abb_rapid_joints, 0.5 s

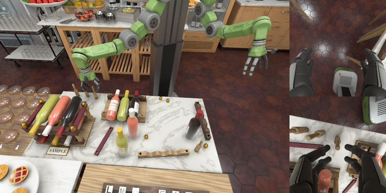R joints 80 27 21 45 142 114 -14, 170 -721 118, 0 1 -100, 24 97 1, 36, tips 18 -26 146, 18 26 147, -18 26 147, -18 -26 147. L joints 6 -21 67 73 140 118 -128, 550 243 267, 40 4 -92, 13 -99 1, 126, tips 18 74 147, 18 -74 147, -18 -74 147, -18 74 147. Torso joints 840. Base. Camera 976 -662 809, -64 26 -73, 37 93 0
T_ROB_R: MoveAbsJ [80.4,27.0,21.3,44.7,142.2,114.4,-14.1], vmax, fine, tool0;
T_ROB_R: g_MoveTo 36.2;
T_ROB_R: Set_thumb [18.2,-26.3,146.3];
T_ROB_R: Set_index [18.4,25.9,147.0];
T_ROB_R: Set_middle [-18.4,25.9,146.5];
T_ROB_R: Set_ring [-18.4,-25.9,146.8];
T_ROB_L: MoveAbsJ [5.6,-20.8,67.2,73.1,140.3,117.6,-127.9], vmax, fine, tool0;
T_ROB_L: g_MoveTo 126.1;
T_ROB_L: Set_thumb [18.4,74.0,146.6];
T_ROB_L: Set_index [18.4,-74.1,146.5];
T_ROB_L: Set_middle [-18.4,-74.1,146.5];
T_ROB_L: Set_ring [-18.4,74.1,146.5];
Set_torso [839.7];
Set_base [0.0,0.0,0.0];

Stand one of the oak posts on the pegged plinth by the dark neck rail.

T_ROB_R: MoveAbsJ [80.4,31.5,12.0,40.0,149.1,100.2,-7.2], vmax, fine, tool0;
T_ROB_R: g_MoveTo 30.5;
T_ROB_R: Set_thumb [18.2,-23.3,145.8];
T_ROB_R: Set_index [18.4,20.9,146.0];
T_ROB_R: Set_middle [-18.4,21.4,145.5];
T_ROB_R: Set_ring [-18.4,-21.0,145.9];
Set_base [0.1,0.0,0.0];
